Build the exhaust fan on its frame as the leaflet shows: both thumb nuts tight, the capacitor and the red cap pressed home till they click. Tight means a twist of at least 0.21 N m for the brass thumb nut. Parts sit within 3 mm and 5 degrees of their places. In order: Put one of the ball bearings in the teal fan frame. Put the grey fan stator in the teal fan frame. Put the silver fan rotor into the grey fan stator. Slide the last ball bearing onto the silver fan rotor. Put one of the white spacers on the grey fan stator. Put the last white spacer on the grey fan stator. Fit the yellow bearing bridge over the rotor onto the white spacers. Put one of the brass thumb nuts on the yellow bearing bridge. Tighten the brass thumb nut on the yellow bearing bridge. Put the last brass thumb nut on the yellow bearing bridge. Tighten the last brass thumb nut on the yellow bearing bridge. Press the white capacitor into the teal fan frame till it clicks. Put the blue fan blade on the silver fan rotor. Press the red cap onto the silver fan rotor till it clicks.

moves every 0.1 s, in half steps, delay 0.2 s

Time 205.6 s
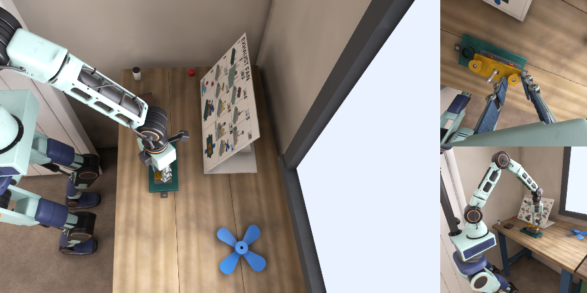C562 R474739350500600500568500427035e406613357

R444468534515504483500
R427478550520504479500
R424486565522504477500
R433492578520504479527
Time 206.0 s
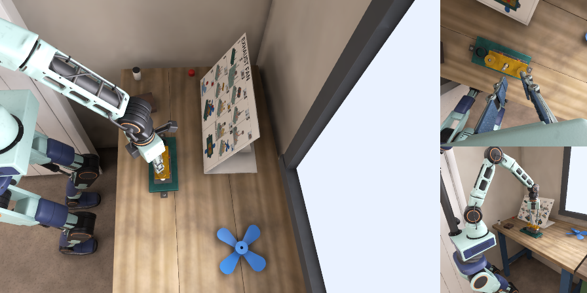C562 R467730355508599506567499425035e394605358

R451500588515504485500
R467506597512504489500
R477510603509502492500
R483512602509502492500
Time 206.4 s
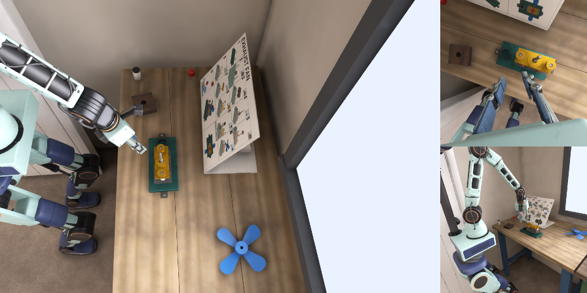C562 R453728371525595519564499423047e376598361

R485514603509502494500
R487514603507500494500
R488514607507500492500
R485512605509502492500
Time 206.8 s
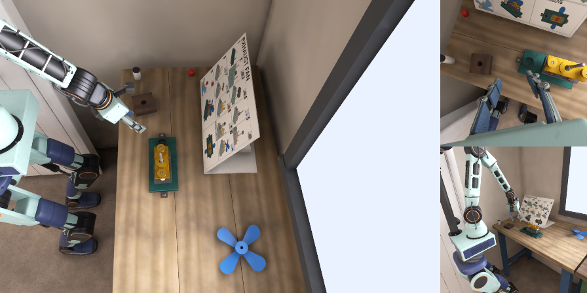C562 R448731397531592524562499422062e376597367

R485512603509502492500
R485512605509502492500
R487512605507500492500
R487510603507500492500e531516549
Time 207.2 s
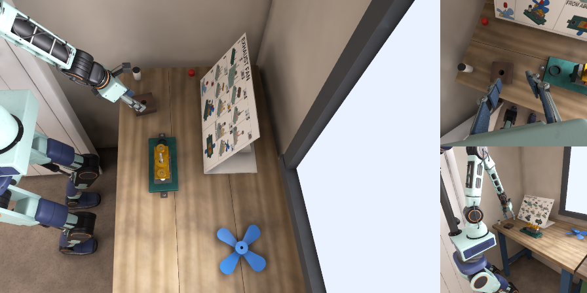C562 R446734417537589528561499421062e380599371

R485512603509502492500e531518551
R483512602510502490500
R475512593512504487500
R466508583513504485500
